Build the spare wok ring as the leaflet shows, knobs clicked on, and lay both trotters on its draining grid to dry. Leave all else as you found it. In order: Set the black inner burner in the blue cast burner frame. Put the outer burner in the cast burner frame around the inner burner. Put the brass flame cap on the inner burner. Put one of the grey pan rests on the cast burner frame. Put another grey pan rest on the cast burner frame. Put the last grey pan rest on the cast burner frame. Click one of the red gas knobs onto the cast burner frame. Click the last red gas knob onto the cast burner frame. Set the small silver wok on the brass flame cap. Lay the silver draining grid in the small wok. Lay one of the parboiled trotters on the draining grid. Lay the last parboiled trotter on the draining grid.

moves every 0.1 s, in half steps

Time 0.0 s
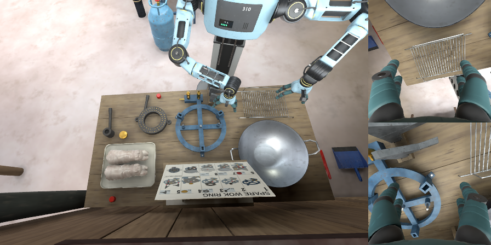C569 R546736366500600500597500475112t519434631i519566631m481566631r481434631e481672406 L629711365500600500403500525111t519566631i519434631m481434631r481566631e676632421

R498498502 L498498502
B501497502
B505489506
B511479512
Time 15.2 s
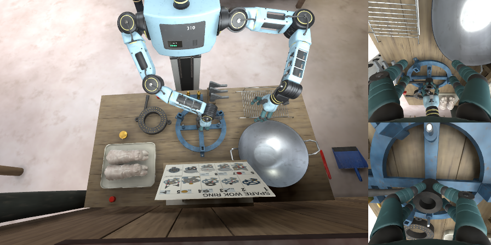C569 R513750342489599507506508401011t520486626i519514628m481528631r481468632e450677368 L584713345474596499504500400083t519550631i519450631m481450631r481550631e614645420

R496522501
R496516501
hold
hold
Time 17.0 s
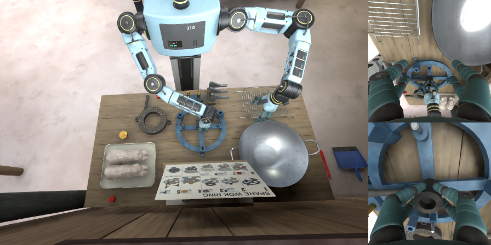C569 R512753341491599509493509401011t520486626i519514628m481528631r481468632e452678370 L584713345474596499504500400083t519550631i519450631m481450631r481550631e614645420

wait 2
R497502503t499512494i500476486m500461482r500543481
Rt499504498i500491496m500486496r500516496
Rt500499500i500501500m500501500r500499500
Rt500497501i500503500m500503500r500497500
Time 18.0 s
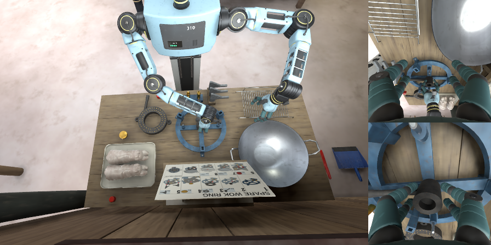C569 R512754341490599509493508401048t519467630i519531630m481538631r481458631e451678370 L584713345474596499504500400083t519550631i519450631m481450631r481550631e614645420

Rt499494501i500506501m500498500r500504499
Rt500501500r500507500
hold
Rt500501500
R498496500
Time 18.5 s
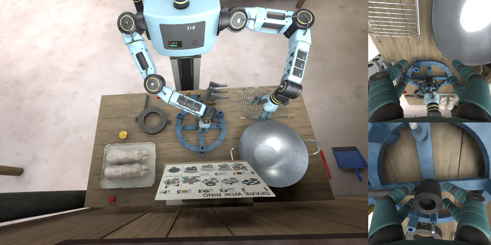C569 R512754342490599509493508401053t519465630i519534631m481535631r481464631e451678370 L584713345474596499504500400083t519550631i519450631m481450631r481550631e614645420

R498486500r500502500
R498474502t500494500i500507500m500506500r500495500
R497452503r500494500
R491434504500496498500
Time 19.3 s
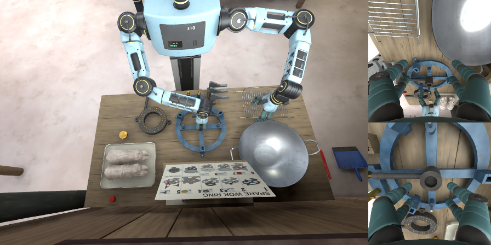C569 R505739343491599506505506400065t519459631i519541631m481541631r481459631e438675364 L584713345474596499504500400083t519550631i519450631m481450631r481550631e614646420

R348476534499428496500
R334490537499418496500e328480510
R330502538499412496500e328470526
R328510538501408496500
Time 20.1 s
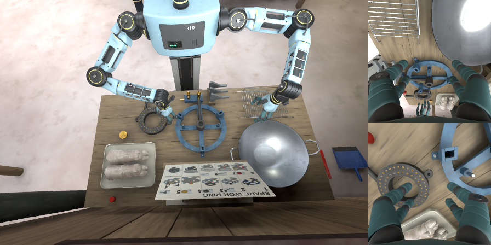C569 R454740353497600497584501446066t519459631i519541631m481541631r481459631e384666376 L584713345474596499504500400083t519550631i519450631m481450631r481550631e614645420

R356556532503426497500
R377562527503440497500
R410566520502454500500
R441564513502468500500
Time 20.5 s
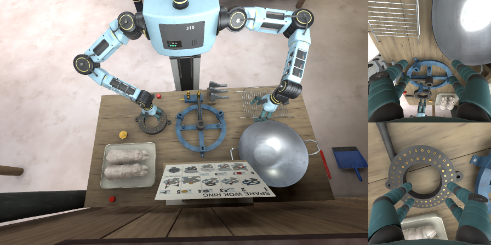C569 R433750357500600498598500480066t519459631i519541631m481541631r481459631e372662389 L583713345474596499504500400083t519550631i519450631m481450631r481550631e614646420

R469554507e500504502
R486540503
R497522503500496500500
hold
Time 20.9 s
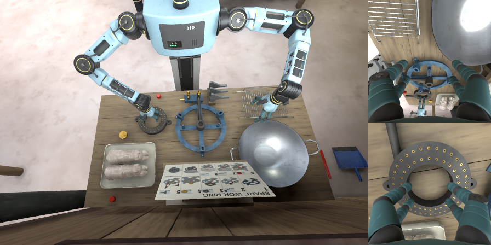C569 R429758358500600499599500488066t519459631i519541631m481541631r481459631e372662390 L583713345474597499504500400083t519550631i519450631m481450631r481550631e614646420

hold
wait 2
R498500500
R498504500
R500512498502500500500
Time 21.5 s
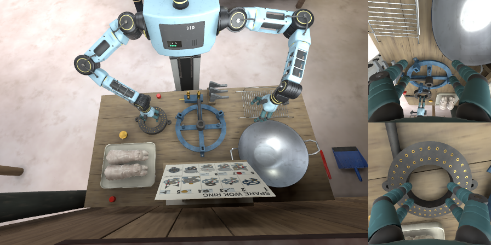C569 R429758358500600499599500489066t519459631i519541631m481541631r481459631e372663390 L584713345474597499504500400083t519550631i519450631m481450631r481550631e614646420

R500524498
R500536498502500502500
R500542498
R500540500
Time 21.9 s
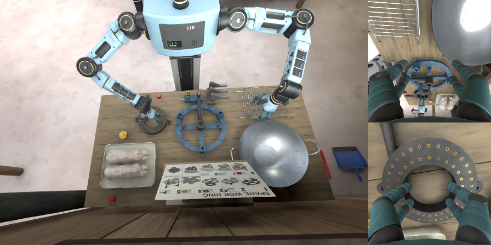C569 R429763357500600500599500489066t519459631i519541631m481541631r481459631e374665388 L583713345474597499504500400083t519550631i519450631m481450631r481550631e614646420

R500534502t500488501i500511501m500511500r500489500
R498526502t500476501i500523501m500523500r500477500
Rt500477500i500523500m500523500r500477500
Rt500478497i500524498m500524498r500478498
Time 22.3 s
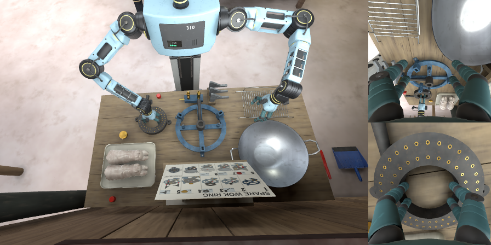C569 R429766357500600500599500489077t518452635i519545635m481545634r481452634e375667387 L584713346474596499504500400083t519550631i519450631m481450631r481550631e614645420

R497510503t500476494i500528494m500528494r500476495
R497506503t501473492i500532491m500532491r500473492
R495502503t501470490i500536488m500536488r500471490
R495498503t501468487i500540485m500540485r500468488
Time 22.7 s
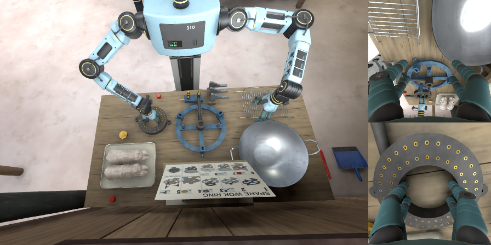C569 R430766357500600500599500489078t518450637i519545638m481545637r481451636e375667387 L584713345474596499504500400083t519550631i519450631m481450631r481550631e614646419

R495496503t501465484i500543481m500543482r500465485
Rt502462482i500546478m500546479r500462483
Rt502459479i500549474m500549475r500459480
Rt502456477i500552471m500552472r500456478
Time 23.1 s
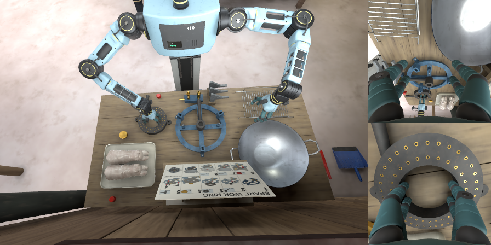C569 R429766357500600500599500489078t518451637i519545638m481545637r481451636e375667388 L584713345474597499504500400083t519550631i519450631m481450631r481550631e614646420

Ri500555468m500555470r500453476
Rt503455477i500555468m500557467r500451473
R498494500t503454476i500555468m500559465r500450471
R498486500i500556468m500559465r500448469
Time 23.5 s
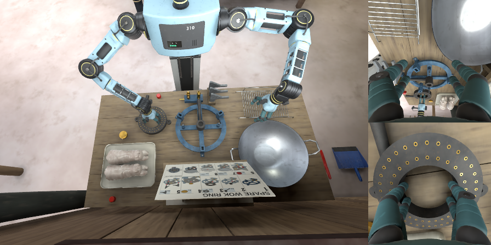C569 R429766357501600499599499489078t518450635i519544638m481544638r481451636e374667388 L583713345474597499504500400083t519550631i519450631m481450631r481550631e614645420

R498476500r500446466
R502452500
R510426500500498502500
R528400498500496500500t504455477
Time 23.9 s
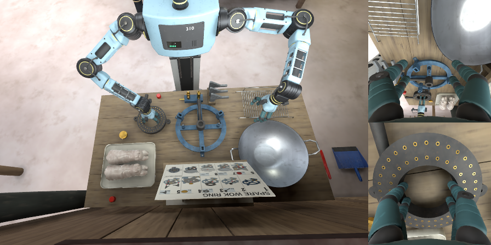C569 R429762357500600500599500489078t518450635i519544638m481544638r481450636e373665389 L583713345474597499504500400083t519550631i519450631m481450631r481550631e614645420

R548386495
R573384488500496500500i500557468
R595390483500494502500e534486443
R615404481500492500500t505456476e557494424
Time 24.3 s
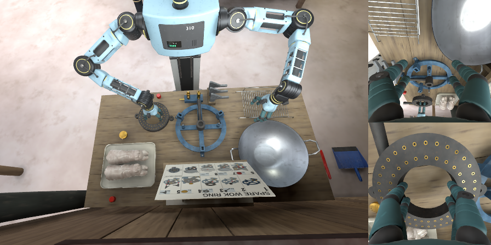C569 R439745355500600500600500491078t518449636i519543638m481543638r481449636e374661385 L583713345474597499504500400083t519550631i519450631m481450631r481550631e614645420

R627414480500492500500
R634426478500492500500
R636436478500492500500i500558468
R641446479500492500500i500558467
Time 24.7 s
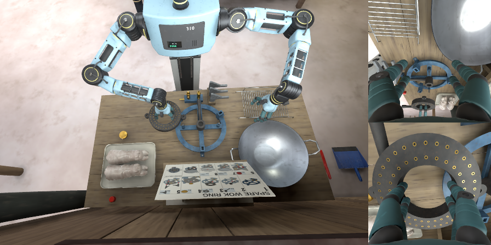C569 R459734351499600500600501495078t518448636i519543638m481543638r481449636e388662371 L583713345474597499504500400083t519550631i519450631m481450631r481550631e614645420

R641452479500492498500i500558467
R643456478500492498500t506456476i500558467
R643464478500492498500i500558467e632496450
R645472478500492498500
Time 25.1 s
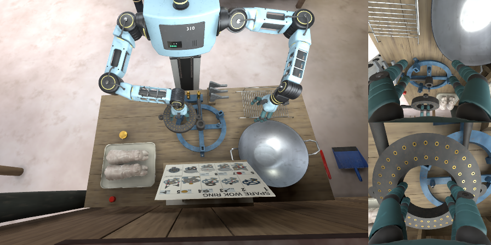C569 R483729347499600500600501499078t518449636i519543638m481543638r481449636e408664361 L584713345474597499504500400083t519550631i519450631m481450631r481550631e614645420

R642482476
R631502479500494498500
R611522483i500558467
R577542489500496498500t507456476
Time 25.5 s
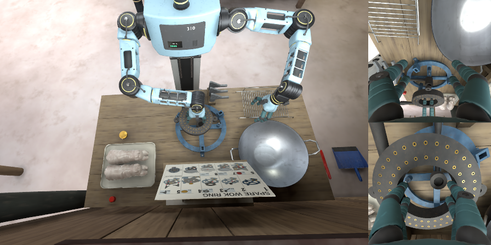C569 R505730343499600501600501502078t518449636i519543638m481543638r481449636e431665358 L584713345474597499504500400083t519550631i519450631m481450631r481550631e614645420

R546552494
R520546498
R506534501
Ri500558466
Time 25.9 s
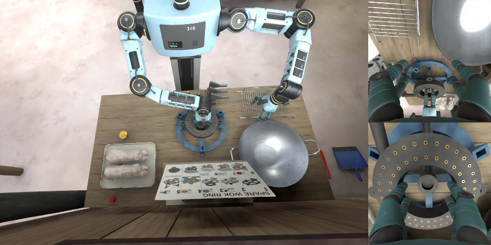C569 R511739342500600500600500503078t518449636i519543638m481543638r481449636e438669361 L584713345474597499504500400083t519550631i519450631m481450631r481550631e614645420

R497502503t508456475
hold
hold
hold
Ri500559466
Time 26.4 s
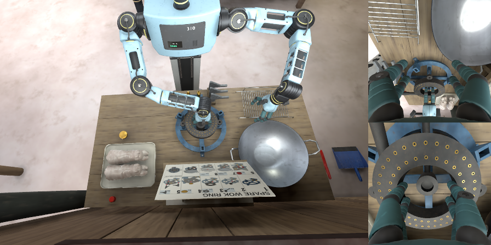C569 R511741342500600500600500503078t518449636i519543638m481543638r481449636e438670361 L584713345474596499504500400083t519550631i519450631m481450631r481550631e614645420

hold
Rt509457475
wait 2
R498492502500500500500
R497496505
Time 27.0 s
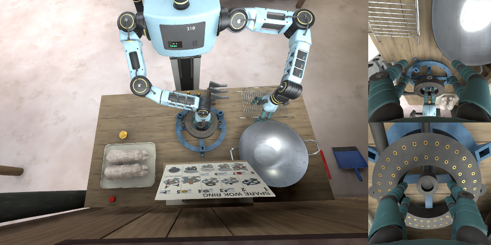C569 R511741342500600500600500503078t518449635i519543638m481543638r481449636e438670361 L584713345474596499504500400083t519550631i519450631m481450631r481550631e614645420

R497504505
R497506505500500498500t510457476
R497508505i500559465
R497508505
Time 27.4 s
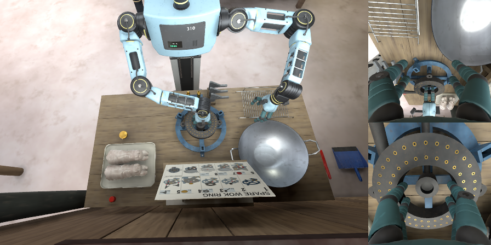C569 R511743342501600500600499503078t518449635i519543638m481543638r481449636e438671362 L584713345474596499504500400083t519550631i519450631m481450631r481550631e614645420

R497510505
R497514503
R497520503i500560465
R497522503
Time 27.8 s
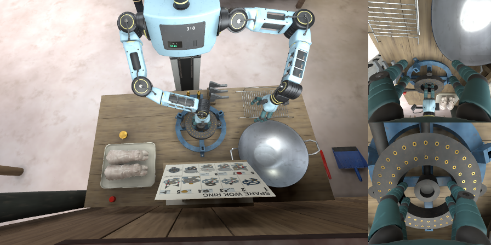C569 R511747342501600500600499503078t518449635i519543638m481543638r481449636e438673363 L584713345474596499504500400083t519550631i519450631m481450631r481550631e614645420

R497518505t511457476
R499510504
hold
R498498502i500560464
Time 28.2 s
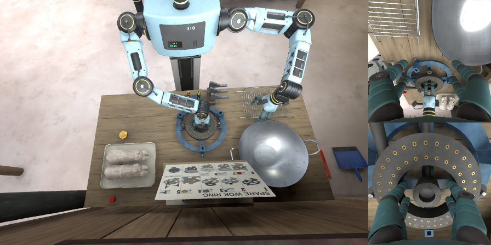C569 R511751342501600500600499503078t518449635i519543638m481543638r481449636e439674364 L584713345474597499504500400083t519550631i519450631m481450631r481550631e614645420

hold
hold
Rt512457476
hold
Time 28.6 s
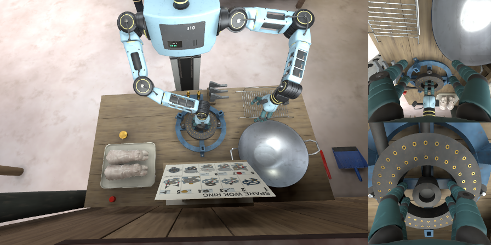C569 R511751342501600500600499503078t518449636i519543638m481543638r481449636e440674364 L584713345474596499504500400083t519550631i519450631m481450631r481550631e614645420

hold
Rt512457475
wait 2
Rt503488493i500523490m500524490r500485491
Rt501495495i500514493m500515493r500494494
R498498502500500500500t501498496i500511494m500511494r500496495
Rt501503497i500504496m500503496r500502497
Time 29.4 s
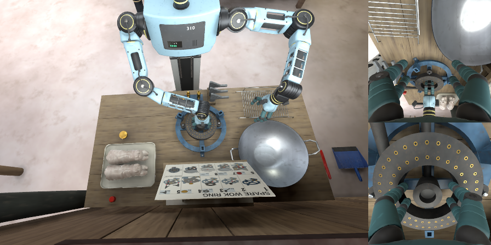C569 R511751342501600500600499503076t518451633i519544634m481544634r481452633e440674364 L584713345474597499504500400083t519550631i519450631m481450631r481550631e614645420

Rt500506498i500499497m500498497r500506498
Rt500506500i500493499m500492499r500511500
Rt500528496i500460490m500459490r500543491
Rt500545485i500439470m500439469r500562470
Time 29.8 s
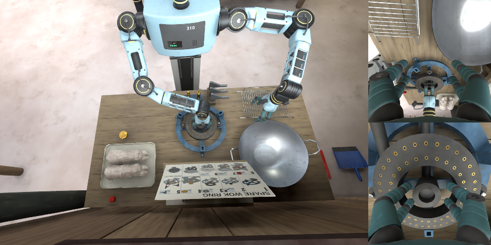C569 R511751343501600500600499503053t518463631i519532631m481532631r481467631e440674364 L584713345474596499504500400083t519550631i519450631m481450631r481550631e614645420

R496492501t500495500i500510500m500510500r500491500
R497480503t500485501i500522501m500522501r500483500e498486492
R495460503t500491502i500517502m500517502r500488501
R490442502t500499500i500506500m500506500r500496500
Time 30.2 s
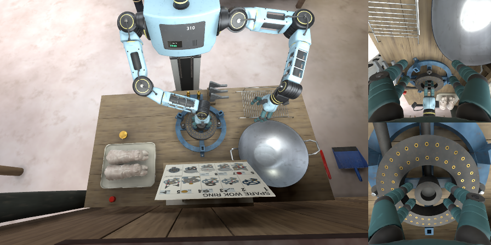C569 R511748343501600500600499503063t519460631i519539631m481539631r481461631e439672363 L584713345474596499504500400083t519550631i519450631m481450631r481550631e614645420

R473432500500502500500t500504500i500497500m500497500r500503500
R448434495500506500500r500504500
R413446495502508500500t500502500i500497500
R379458492500512500500
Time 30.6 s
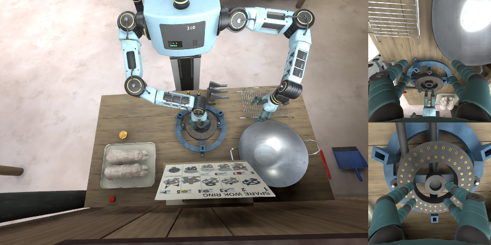C569 R504738342501600500600499501057t519464631i519537631m481537631r481463631e430668360 L584713345474596499504500400083t519550631i519450631m481450631r481550631e614645420

R352472490500514502500m500499500e364480506
R336484489500516502500e356476518
R329492489502518502500
R326500490502520502500
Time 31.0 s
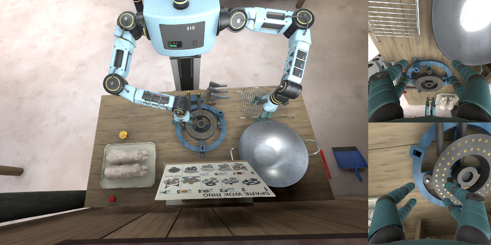C569 R480734340502600499600498492056t519464631i519536631m481536631r481464631e407665362 L583713345474596499504500400083t519550631i519450631m481450631r481550631e614645420

R326504490502520502500
R326510490500522502500
R326512490500522502500
R326516490500522502500e402470577
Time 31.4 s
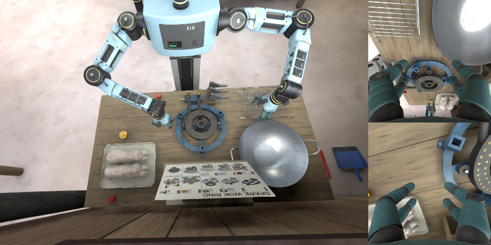C569 R452736337501600500598499481056t519464631i519536631m481536631r481464631e386662373 L584713345474596499504500400083t519550631i519450631m481450631r481550631e614645420

R326520490500522502500e415466576
R328524489500522502500
R329526489500522502500
R330528491500520502500
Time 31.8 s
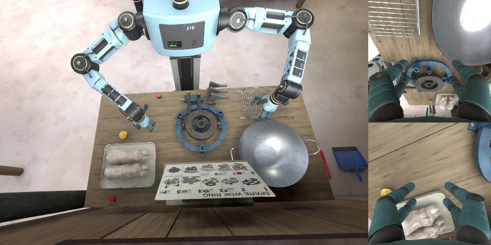C569 R424739335501600500595499469056t519464631i519536631m481536631r481464631e372657385 L583713345474596499504500400083t519550631i519450631m481450631r481550631e614646420

R332534490500520502500
R334540490500518502500
R344546490500518502500
R361550490498514502500
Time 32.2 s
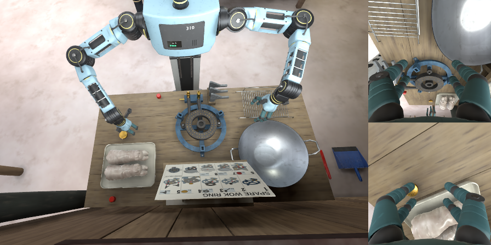C569 R397746333501600501591499459056t519464631i519536631m481536631r481464631e367655394 L583713345474596499504500400083t519550631i519450631m481450631r481550631e614646420

R388554494498512502500
R420558497498508502500
R451556499
R478546501
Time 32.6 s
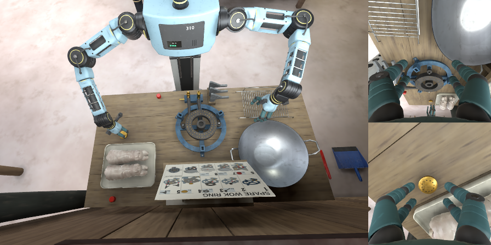C569 R382755332501600501589500454055t519464631i519536631m481536631r481464631e368658394 L583713345474597499504500400083t519550631i519450631m481450631r481550631e614646420

R492530500
R498516502
hold
hold
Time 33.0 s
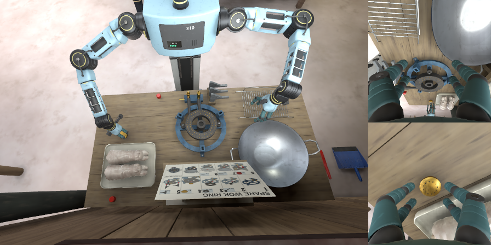C569 R381759332500600500589500454055t519464631i519536631m481536631r481464631e369659393 L583713345474597499504500400083t519550631i519450631m481450631r481550631e614646420

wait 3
R502498502
R502498502500502500500
hold
hold
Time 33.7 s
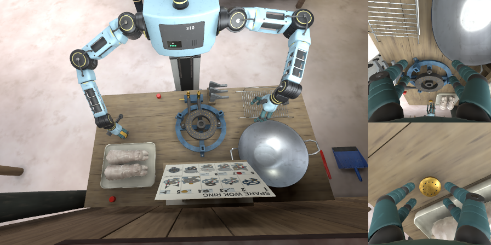C569 R381759332500600500588500453055t519464631i519536631m481536631r481464631e369659393 L583713345474597499504500400083t519550631i519450631m481450631r481550631e614646420

R500500502500500500500
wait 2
R500510502
R502524500
R502538500e516516480
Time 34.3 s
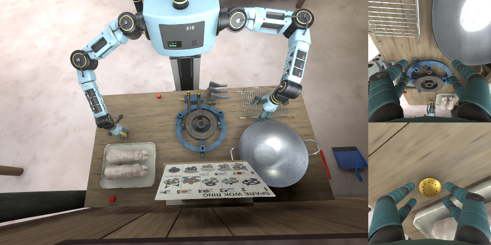C569 R381760332500600500588500453055t519464631i519536631m481536631r481464631e369660393 L583713345474597499504500400083t519550631i519450631m481450631r481550631e614646420

R502544500
R500538500
R500528502
hold
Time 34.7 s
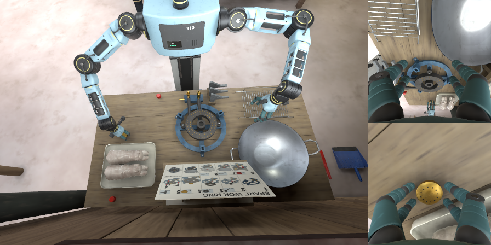C569 R381767332500600501588500453055t519464631i519536631m481536631r481464631e372663390 L583713345474597499504500400083t519550631i519450631m481450631r481550631e614645420

hold
hold
Rt500506500i500494500m500494500r500506500
R500500502t500512500i500488500m500488500r500512500
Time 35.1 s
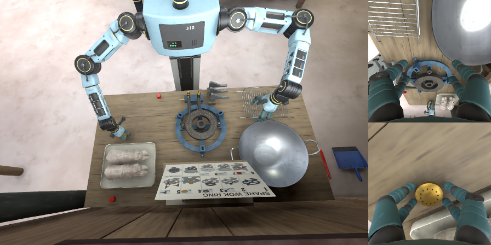C569 R381768332500600500588500453050t519468631i519533631m481533631r481467631e372664390 L583713345474597499504500400083t519550631i519450631m481450631r481550631e614645420

Rt500512500i500488500m500488500r500512500
Rt500505499i500492499m500492499r500508499
Rt500519493i500470488m500469488r500531488
Rt500534482i500450468m500450468r500550468
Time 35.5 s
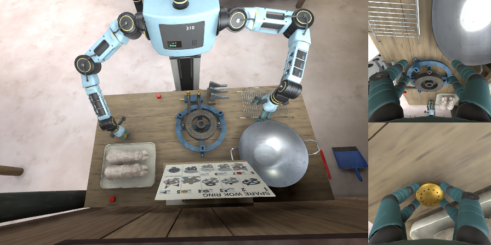C569 R382768332500600500588500453034t519475630i519525631m481526631r481474631e372664390 L583713345474597499504500400083t519550631i519450631m481450631r481550631e614645420

Rt500540475i500445455m500444454r500555455
Rt499538477
Rt498535479i500447456
Rt497534480
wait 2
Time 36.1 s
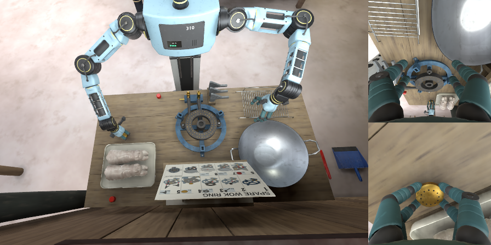C569 R382768332500600500588500453029t520479628i519524630m481526631r481475631e372664390 L583713345474597499504500400083t519550631i519450631m481450631r481550631e614645420

R502488502500498500500
R509474502498496500500
R530454504498490500500
R555436506500480500500
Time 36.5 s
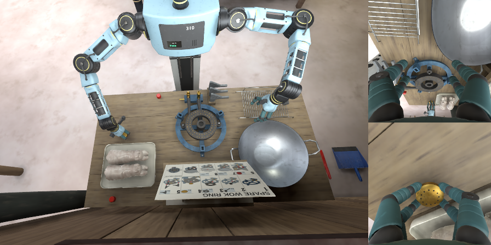C569 R383765332500600500589500455029t520479628i519524630m481526631r481475631e371662391 L583713345474597499504500400083t519550631i519450631m481450631r481550631e614645420

R592426510500470500500
R623424511500460500500
R647428514500452500500
R659434514502446500500e518492463
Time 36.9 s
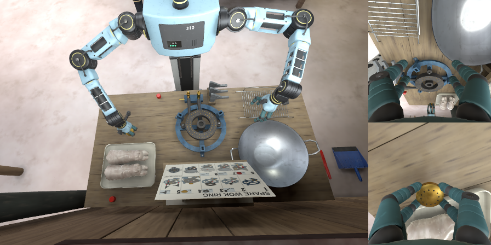C569 R400753333499600499596501473029t520479628i519524630m481526631r481475631e369658391 L583713345474597499504500400083t519550631i519450631m481450631r481550631e614646420

R665440514502440498500
R667446516502438498500
R668450518502434500500
R670454517500434500500
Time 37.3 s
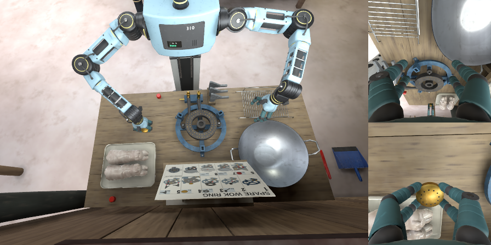C569 R427744336500600500600500507029t520479628i519524630m481526631r481475631e375659383 L583713345474597499504500400083t519550631i519450631m481450631r481550631e614646420

R669456516500432500500
R672460517500432498500t498534481i501447456m501446454r501553455e592510418
R672464517502432498500e607508419
R672468517502434498500e618506424
